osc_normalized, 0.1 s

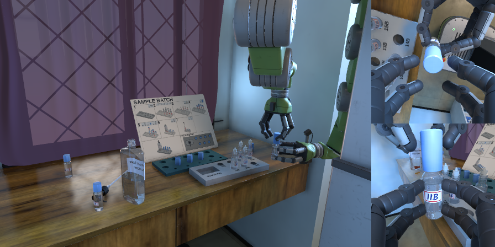R 296 -125 850, 35 94 0, 94 -35 0, 18, tips 18 -16 145, 18 17 146, -18 17 145, -18 -16 146. L 294 -98 924, 0 0 -100, -97 -24 0, 34, tips 19 25 146, 18 -25 146, -18 -21 145, -18 21 145. Base. Camera -347 646 1206, 85 -47 -25, -48 -88 1

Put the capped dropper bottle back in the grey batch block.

[0.000, 0.000, 0.000, 0.000, 0.000, 0.000, 0.95, 0.000, 0.000, 0.000, 0.000, 0.000, 0.000, 0.000, 0.000, 0.000, 0.000, 0.000, 0.000, 0.000, 0.000, 0.000, 0.000, 0.000, 0.000, 0.47, 0.000, 0.000, 0.000, 0.000, 0.000, 0.000, 0.000, 0.000, 0.000, 0.000, 0.000, 0.000, 0.000, 0.000, 0.000]
